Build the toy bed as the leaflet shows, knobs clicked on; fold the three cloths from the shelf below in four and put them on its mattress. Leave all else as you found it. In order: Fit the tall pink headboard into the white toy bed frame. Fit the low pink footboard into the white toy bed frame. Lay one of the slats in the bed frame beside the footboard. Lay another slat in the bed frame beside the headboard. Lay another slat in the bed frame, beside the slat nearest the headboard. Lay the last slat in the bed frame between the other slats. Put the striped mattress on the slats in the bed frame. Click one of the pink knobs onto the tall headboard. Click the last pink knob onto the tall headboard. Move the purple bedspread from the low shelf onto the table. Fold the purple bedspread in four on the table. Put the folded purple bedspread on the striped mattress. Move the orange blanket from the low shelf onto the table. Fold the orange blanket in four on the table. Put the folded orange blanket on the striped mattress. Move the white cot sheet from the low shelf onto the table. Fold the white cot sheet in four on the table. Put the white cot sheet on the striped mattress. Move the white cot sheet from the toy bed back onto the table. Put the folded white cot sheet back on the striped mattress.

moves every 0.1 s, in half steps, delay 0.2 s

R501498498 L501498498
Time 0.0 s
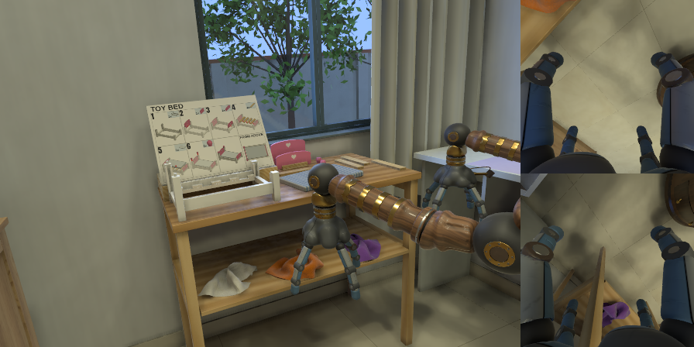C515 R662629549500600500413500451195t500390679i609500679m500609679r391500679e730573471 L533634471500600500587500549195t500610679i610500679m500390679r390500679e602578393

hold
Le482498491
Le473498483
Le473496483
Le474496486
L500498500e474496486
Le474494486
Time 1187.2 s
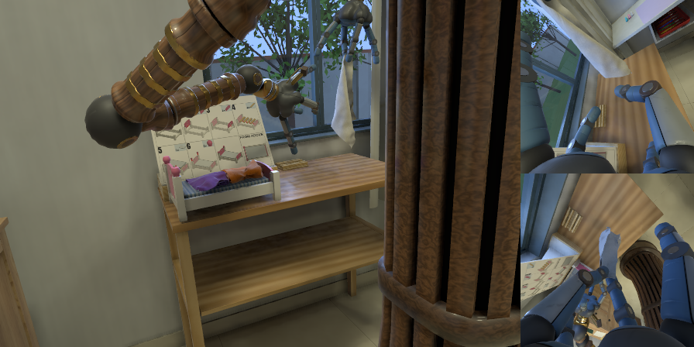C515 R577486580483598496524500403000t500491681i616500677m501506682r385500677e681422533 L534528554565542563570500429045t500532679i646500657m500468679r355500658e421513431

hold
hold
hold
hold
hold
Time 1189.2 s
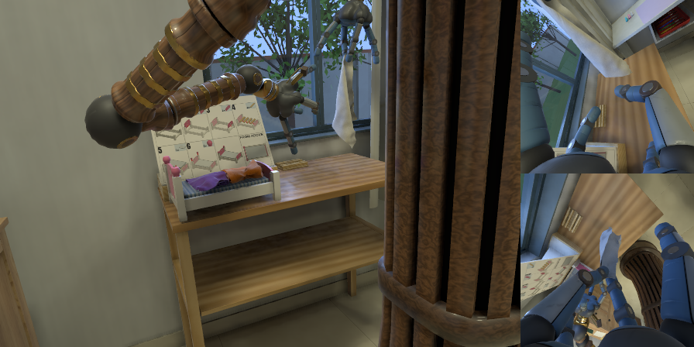C515 R577486580483598496524500403000t500491681i616500677m501506682r385500677e681422533 L534528554565542563570500429045t500532679i646500657m500468679r355500658e421513431

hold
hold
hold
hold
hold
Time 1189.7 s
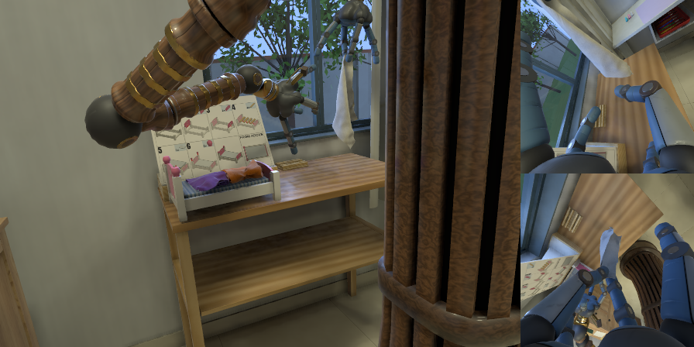C515 R577486580483598496524500403000t500491681i616500677m501506682r385500677e681422533 L534528554565542563570500429045t500532679i646500657m500468679r355500658e421513431

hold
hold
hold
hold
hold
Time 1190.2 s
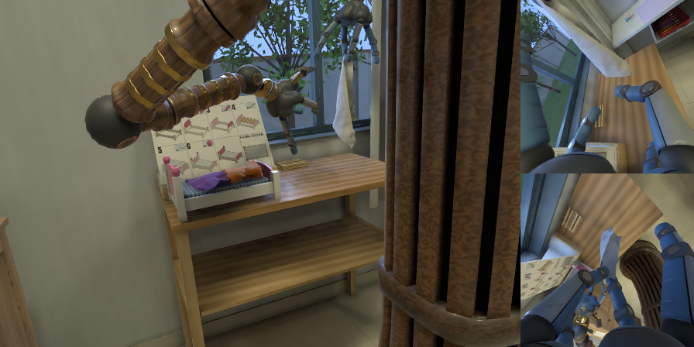C515 R577486580483598496524500403000t500491681i616500677m501506682r385500677e681422533 L534528554565542563570500429045t500532679i646500657m500468679r355500658e421513431

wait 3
Lt500498500m500502500
R499498497500502500500 L502500497t500495500m500505500
R499498497500504500500 L504500498500498500500t500495500
R499498497500506500500 L504500498501498498500t500499500m500501500
R500498496500508500500 L505500496t500496498i498500502m500506497r501500500
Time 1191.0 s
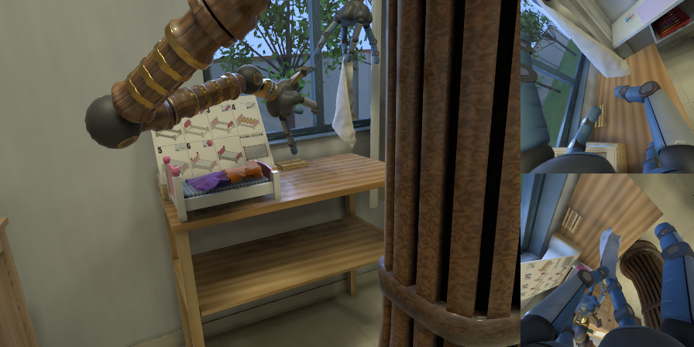C515 R577486580483598496523500403000t500491681i616500677m501506682r385500677e681422533 L535528554565542563570500429041t500530679i646500657m500470679r355500658e421513431

R500498496500510500500 L505500496503498499500t500498500i501500500m500502500r499500499
R499498497500510500500 L507500497t500497499i499500501m500504499r499500499
R499498497500512500500 L507502497503498499500t500495498i494500505m500508497r501500500
R499498497500514500500e496488500 L508502498502498497500t500501501i501500500m500499501r497500497
R499498497500514500500 L509500496502496497500m500497502r495500496
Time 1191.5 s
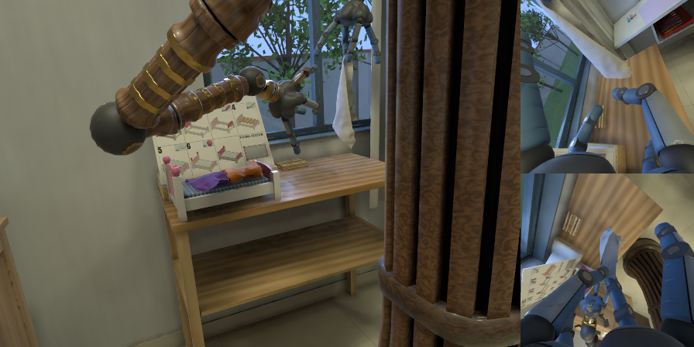C515 R577486580483598497515500401000t500491681i616500677m501506682r385500677e681421533 L536528554564541565571501430031t500525678i646500658m500475678r357500660e423517430

R500496496503514499500 L509500496504496498500r492500493
R500498496503514499500 L511502498t500501500r496500496
R499498497500516500500 L509502496503498499500
R499498497500516500500 L508502498504496498500
R498498496500514500500 L509502496
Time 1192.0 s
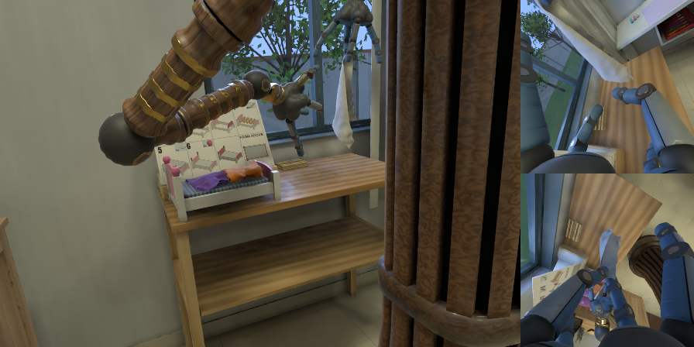C515 R577486580483598500502501400000t500491681i616500677m501506682r385500677e682418531 L539529554563538567573501431032t500526679i646500657m500475679r354500657e427522429

R499498494500514500500 L509502496503496499500
R500498496500516500500e494490498 L509502496504496498500
R499498497500516500500 L508500498
R498496496500514500500 L509500496502498497500
R498498496500514500500e500514507 L509502496502496497500
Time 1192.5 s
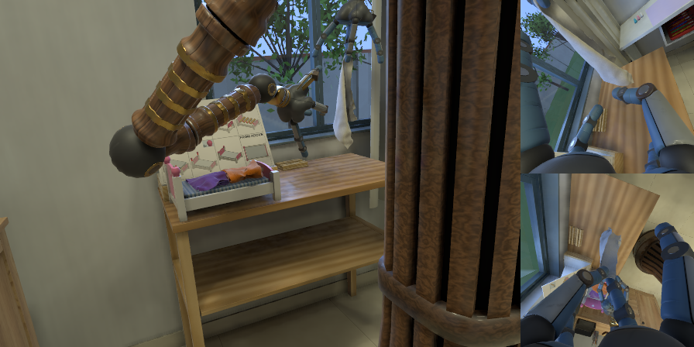C515 R577486580483599502486500401000t500491681i616500677m501506682r385500677e682416530 L541530554562535570575501434032t500526679i646500657m500475679r354500657e432529426

R499498497500516500500e501522510 L509504496504496498500
R500498496500516500500e499520509 L511502498
R499498494500514500500 L511502498503498499500
R498498496500514500500 L509502496504496498500
R498498496500516500500 L509502496
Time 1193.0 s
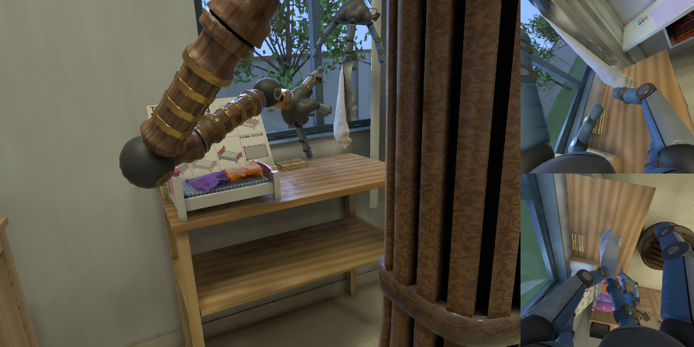C515 R577486580483598505472500404000t500491681i616500677m500506682r385500677e683418530 L544531554561532573576501436032t500526679i646500657m500475679r354500657e437534425

R498498496500516500500 L508502498502498497500
R499498497500514500500 L508502498504496498500
R499498497500514500500 L509502496
R499498497500516500500 L509502496503498499500e513510499
R498498496501516498500e496506507 L509502496502498497500e514510497
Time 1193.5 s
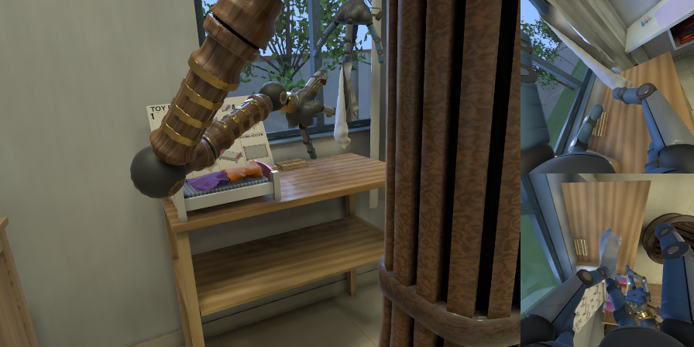C515 R577486580484598507460500409000t500491681i616500677m500506682r385500677e683417530 L547532554560529575578501437032t500526679i646500657m500475679r354500657e443540422

R499498494501516498500e496518510 L508502498502496497500e518514495
R498498496500514500500 L508502498504496498500e519516496
R498498496500514500500 L509502496e520516494
R498498496500516500500e495502504 L509500496503498499500e520516494
R498496496502516501500 L509500496504496498500e520514494
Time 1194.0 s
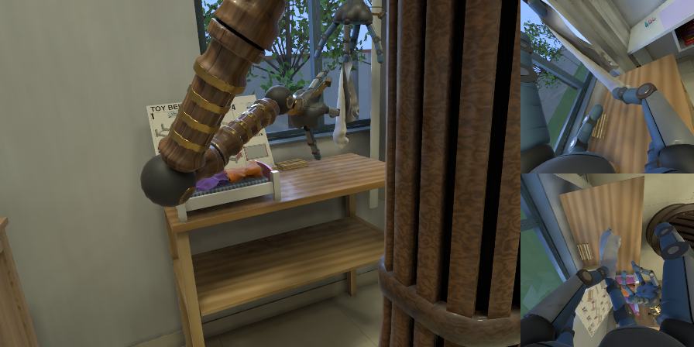C515 R577486580486599509445500416000t500491681i616500677m500506682r385500677e682418530 L550533554558526577580501440032t500526679i646500657m500475679r354500657e448544420

R499498497500514500500 L509502496502496497500e520514494
R499498497500514500500 L509502496502498497500e520514494
R498498496500516500500 L508502498504498498500e520514494
R498498496501516498500 L508502498503496499500e520514494
R498496496501514498500 L509502496503496499500e522514495
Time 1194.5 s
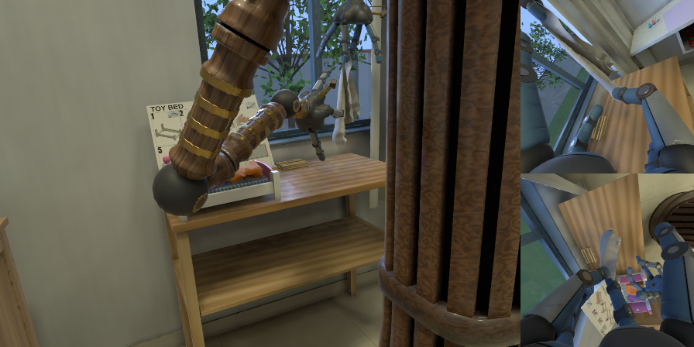C515 R577486580487598511434500425000t500491681i616500677m499506682r385500677e682417530 L553533554557523579581501442032t500526679i646500657m500475679r354500657e453548418

R498496496500514500500e494506506 L509502496502498497500e521514492
R499498497500516500500e496518510 L509502496502498497500e521512492
R499500497500516500500e498520511 L509502496504496498500e520512494
R498498496500514500500e496518510 L508502498e520512494
R498498496500514500500 L508500498503498499500e522512495
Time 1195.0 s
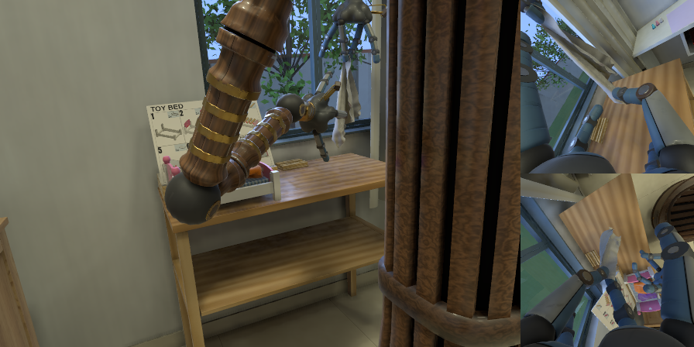C515 R577486580489599513423500436000t500491681i616500677m499507682r385500677e681416531 L555534554555520581583501444032t500526679i646500657m500475679r354500657e460552416

R498498496500516500500 L509500496504498498500e521510492
R499498494501516498500 L508502495502496497500e521510492
R499498494501514498500 L509502496502496497500
R498498496500514500500 L509502496
R497498498500516500500 L509502496503498499500
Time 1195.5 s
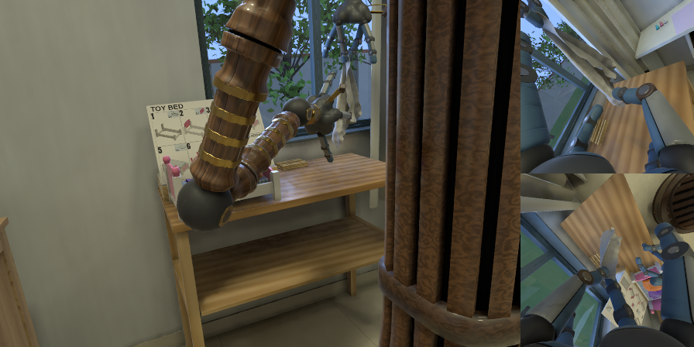C515 R577486580491599515415500448000t500492681i616500677m499507682r385500677e680417531 L558535554553517583584501446032t500526679i646500657m500475679r354500657e465555413

R498498496500516500500 L508502498504496498500
R498496496500514500500 L508502498
R498496496500514500500e494504506 L509502496503498499500
R499498497500516500500e494514510 L509502496504498498500
R499498497500516500500e495520511 L509502496502496497500
